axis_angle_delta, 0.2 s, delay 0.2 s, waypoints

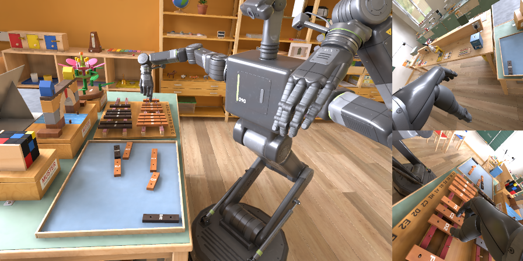R 134 -670 90, -2 1 -100, 47 88 0, 17, tips 15 25 125, 15 71 125, 6 44 67, -10 41 60, -22 41 55. L 414 340 404, 0 0 -100, -100 0 0, 96, tips 15 12 123, 21 -106 124, 4 -106 125, -13 -107 122, -28 -104 102. Base. Camera 862 548 586, -60 -67 -44, -76 65 7

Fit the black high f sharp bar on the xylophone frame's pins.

right position: 8.5 4.7 2.2; rotation: 0.05 0.09 0.99 17.1; gripper: 1.6; thumb: -0.1 0.0 -0.1; index: 0.0 -0.1 0.0; middle: 0.0 -0.1 0.6; ring: 0.0 -0.1 0.4; little: 0.1 -0.1 0.4
left position: 0.1 0.1 0.0; rotation: -0.04 0.98 -0.21 0.1
base: 0.0 0.0 0.0
